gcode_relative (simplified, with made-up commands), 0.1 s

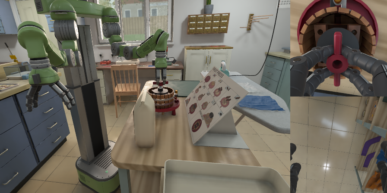R 394 -548 215, 0 0 -100, 84 55 0, 126, tips 18 -74 147, 18 74 147, -18 74 147, -18 -74 147. L 606 -9 188, 0 0 -100, 54 -84 0, 4, tips 19 8 145, 18 -12 147, -18 -12 145, -18 8 147. Base. Camera 998 -845 462, -48 80 -37, 86 50 -3

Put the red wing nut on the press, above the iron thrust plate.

T2 G91 G1 X0.0 Y0.0 Z0.0 A0.0 B0.0 C0.0 S0.0
T2 M100 (thumb) 0.5 10.0 5.0
T2 M100 (index) -0.5 -16.1 8.5
T2 M100 (middle) -0.5 -13.6 7.1
T2 M100 (ring) -0.5 14.0 7.5
